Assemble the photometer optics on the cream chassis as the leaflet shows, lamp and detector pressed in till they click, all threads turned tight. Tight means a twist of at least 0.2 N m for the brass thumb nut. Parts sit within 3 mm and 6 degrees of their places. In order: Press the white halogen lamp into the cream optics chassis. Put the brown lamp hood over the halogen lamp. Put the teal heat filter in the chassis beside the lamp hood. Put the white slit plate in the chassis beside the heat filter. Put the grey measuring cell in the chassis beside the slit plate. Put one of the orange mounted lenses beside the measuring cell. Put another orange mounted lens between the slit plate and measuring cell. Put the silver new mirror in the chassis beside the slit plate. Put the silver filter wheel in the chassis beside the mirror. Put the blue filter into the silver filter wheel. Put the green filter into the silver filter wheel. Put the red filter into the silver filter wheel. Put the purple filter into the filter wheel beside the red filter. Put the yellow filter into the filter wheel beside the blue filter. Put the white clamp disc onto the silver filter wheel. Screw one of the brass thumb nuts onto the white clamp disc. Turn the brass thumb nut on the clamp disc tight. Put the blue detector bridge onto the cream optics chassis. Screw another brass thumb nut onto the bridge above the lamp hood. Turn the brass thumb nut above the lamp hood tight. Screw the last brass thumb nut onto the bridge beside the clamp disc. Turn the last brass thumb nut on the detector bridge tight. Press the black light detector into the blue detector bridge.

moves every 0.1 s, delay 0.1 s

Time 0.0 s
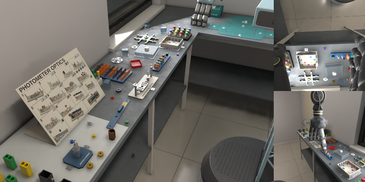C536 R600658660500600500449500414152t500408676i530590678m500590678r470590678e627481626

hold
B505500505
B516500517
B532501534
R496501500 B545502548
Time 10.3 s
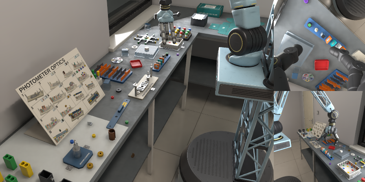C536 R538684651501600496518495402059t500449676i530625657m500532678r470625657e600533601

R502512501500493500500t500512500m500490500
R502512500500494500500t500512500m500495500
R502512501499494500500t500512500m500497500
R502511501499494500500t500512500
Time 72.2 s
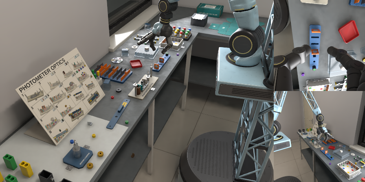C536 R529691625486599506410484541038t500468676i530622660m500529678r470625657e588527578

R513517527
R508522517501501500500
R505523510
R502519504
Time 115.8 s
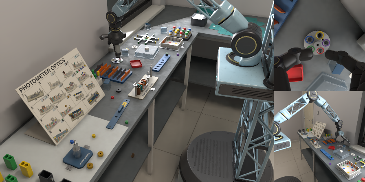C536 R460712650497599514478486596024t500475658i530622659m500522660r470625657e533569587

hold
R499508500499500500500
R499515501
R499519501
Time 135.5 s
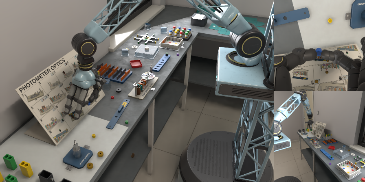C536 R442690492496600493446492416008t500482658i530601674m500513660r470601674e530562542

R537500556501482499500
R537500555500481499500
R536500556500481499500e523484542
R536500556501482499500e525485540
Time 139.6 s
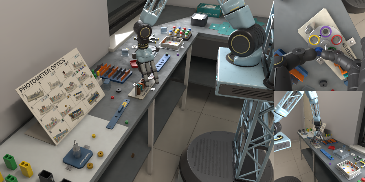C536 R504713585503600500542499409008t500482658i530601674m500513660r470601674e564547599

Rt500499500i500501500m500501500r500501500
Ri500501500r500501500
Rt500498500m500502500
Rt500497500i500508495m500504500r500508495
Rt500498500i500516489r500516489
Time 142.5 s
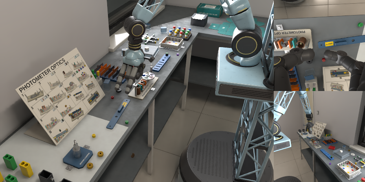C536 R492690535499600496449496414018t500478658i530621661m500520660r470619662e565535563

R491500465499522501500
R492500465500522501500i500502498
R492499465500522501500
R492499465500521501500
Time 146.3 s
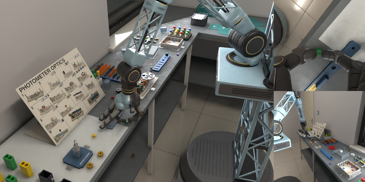C536 R482723493494600498402493480008t500482658i530622660m500514661r470619662e539556524

R500490500i500497502r500494504
R500484500t500506498i500498502m500493497r500493505
R500478501i500498501m500492496r500493505
R500471501i500499501r500492505e515484512
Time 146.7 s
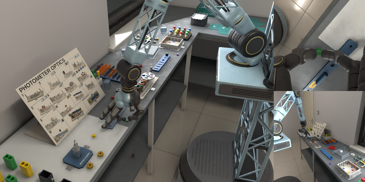C536 R482720493493600498402493480008t500482658i530611668m500514660r470615665e541553525

R501466502i500497502r500492505
R502467506i500495503r500492505
R504471512i500497502r500492504
R507475522i500497502
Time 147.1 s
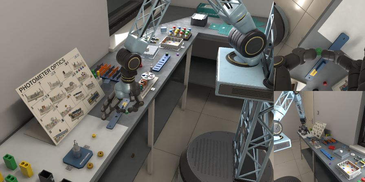C536 R482706494493600498402493480008t500482658i530608670m500514660r470605671e549546530

R509478532500501500500i500497502r500495502
R512483543500503500500i500498501r500495502
R515488551500504499500
R517494557500504499500
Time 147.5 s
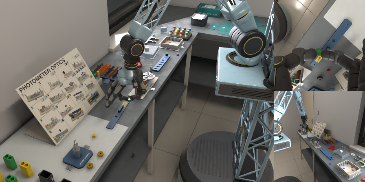C536 R486697507493600498402492482008t500482658i530604672m500514660r470598675e558538539

R518498560500504499500i500498501r500498501
R519499561501504499500
R519500562501505499500
R519500561501505500500i500498501
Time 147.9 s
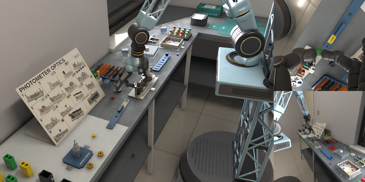C536 R493695532494600498401493487008t500482658i530603673m500514660r470595676e565534550

R519500561500504500500
R518499558500504499500
R517501555501504499500i500498501
R514505547501504499500
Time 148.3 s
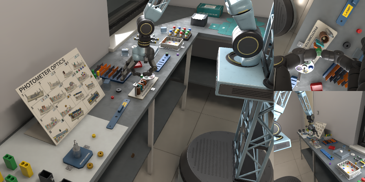C536 R501695557493600499400493494008t500482658i530601674m500514660r470594676e571531561

R512509538501503500500
R509515530501503500500
R507521522
R504523514
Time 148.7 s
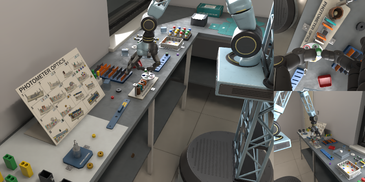C536 R506699574494600500400494499008t500482658i530600674m500514660r470594676e572532568

R502521508500501500500
R501517503
R501513501
R500507500
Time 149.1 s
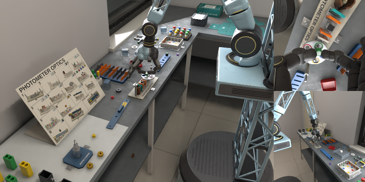C536 R508708578494600499400494500008t500482658i530600674m500514660r470594676e565536572

hold
hold
hold
R500501500
R500503499
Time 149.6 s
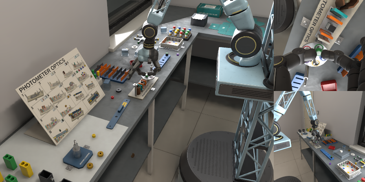C536 R508710578494600500400494500008t500482658i530600674m500514660r470594676e564537572

R499504499501500500500
R499504499
R499503499
R500503500
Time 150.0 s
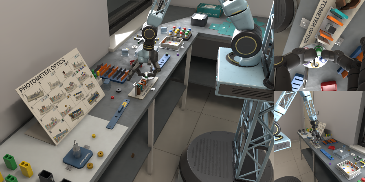C536 R507711578494600501400494500008t500482658i530600674m500514660r470594676e562538571

R500503500
R500503500
R500502500
R500501500
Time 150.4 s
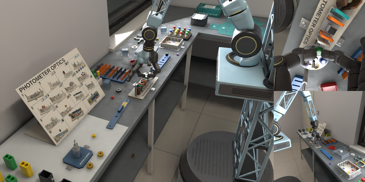C536 R507713578494600501400494500008t500482658i530600674m500514660r470594676e561539571

hold
hold
hold
hold
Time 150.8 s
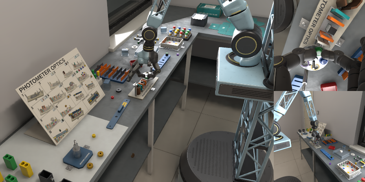C536 R507713578494600501400494500008t500482658i530600674m500514660r470594676e560539571

Rt500503498i500499500m500496498
Rt500499500i500501500m500499500
Ri500501500m500501500
hold
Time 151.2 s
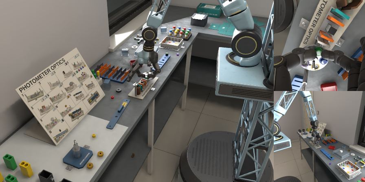C536 R507713578494600501400494500008t500482658i530601674m500514661r470594676e560539571

Rt500498500i500499500m500502500
Rt500498500m500502500
Rt500498500i500505497m500503500r500507497
Ri500514491r500518490
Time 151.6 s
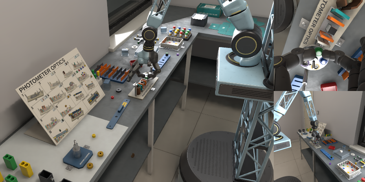C536 R507713578494600501400494500012t500480658i530600674m500515661r470594676e560539572

Rt500500499i500515490r500520489
Rt500501500i500514490r500518488
R500497500i500512490r500513490
R500492500i500509493r500509492
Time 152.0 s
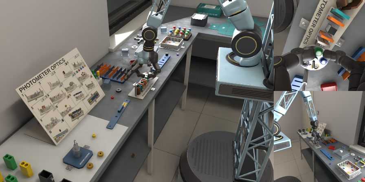C536 R507713578494600501400494500014t500480658i530615665m500517661r470615665e560539572

R499485499t500498500i500506495m500503499r500506495
R497479498
R492475494500498500500i500501499m500502500r500502499
R485474490500495500500
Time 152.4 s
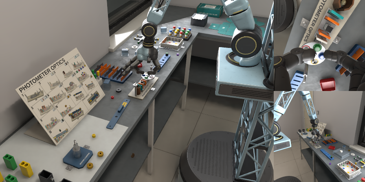C536 R507707578494600501400494500017t500479658i530624658m500519660r470624658e565536570

R480478486500491499500t500499500
R477484483500485499500
R476490483500481499500r500501499
R475493483500480499500
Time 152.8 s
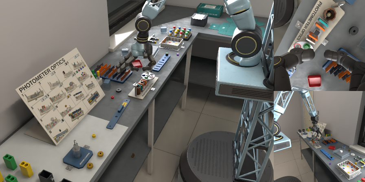C536 R498697571495600500402495483018t500478658i530624657m500520660r470623658e569534568

R475495482499481499500r500502498
R474497482500481499500
R475498482500480499500
R474499481500480499500e484511507
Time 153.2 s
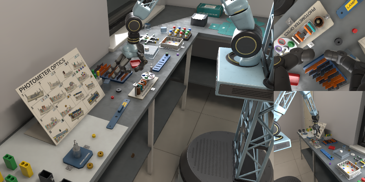C536 R487696564497600499410496456019t500478658i530624657m500520660r470623659e564536569

R475500482500481499500
R474500482500481499500
R474500481501480499500
R474501481501480500500
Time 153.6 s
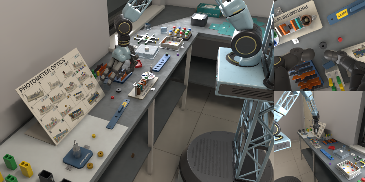C536 R476695556499600499427498432019t500478658i530624657m500520660r470623659e556542571

R475504483501480500500
R476508483500481500500
R478515484500483500500
R481523486501487500500
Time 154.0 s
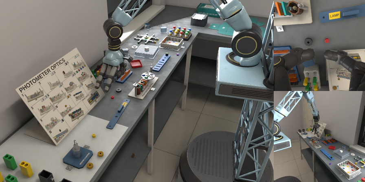C536 R466698548500600499449500414019t500478658i530624657m500520660r470623659e548548572

R486528489501492500500
R491529494500496500500
R496525497
R499519500
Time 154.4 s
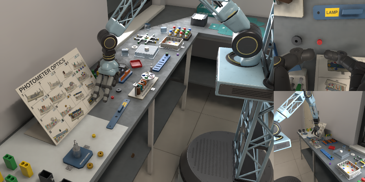C536 R461709545501600500459501409019t500478658i530624657m500520660r470623659e538557571

R500511500
hold
R501501500
hold
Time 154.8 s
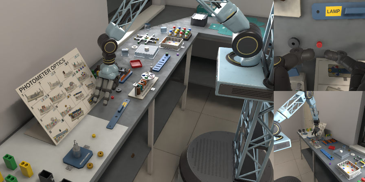C536 R460713545501600500459501409019t500478658i530624657m500520660r470623659e535560571

hold
R500501499
R500503499
R500505500
R500506500500500501500
